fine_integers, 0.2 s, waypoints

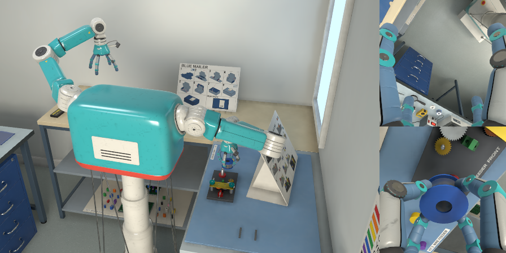R 288 -375 111, 0 0 -100, 24 97 0, 42, tips 0 -27 123, 29 0 123, 0 28 122, -26 0 122. L 415 308 486, 0 0 -100, 0 -100 0, 126, tips 0 73 123, 73 0 123, 0 -73 123, -73 0 123. Base. Camera -1226 -599 1175, 84 23 -49, 26 -96 0
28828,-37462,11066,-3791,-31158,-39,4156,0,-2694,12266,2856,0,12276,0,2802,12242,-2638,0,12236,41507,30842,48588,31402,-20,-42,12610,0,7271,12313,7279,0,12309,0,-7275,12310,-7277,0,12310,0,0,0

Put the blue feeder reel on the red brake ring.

28847,-37452,11135,-3790,-31160,-43,2690,0,-1845,11954,1376,0,11727,0,1455,11745,-1482,0,11822,41536,30846,48581,31401,-19,-30,12610,0,7273,12311,7281,0,12308,0,-7278,12309,-7279,0,12308,-24,3,-6
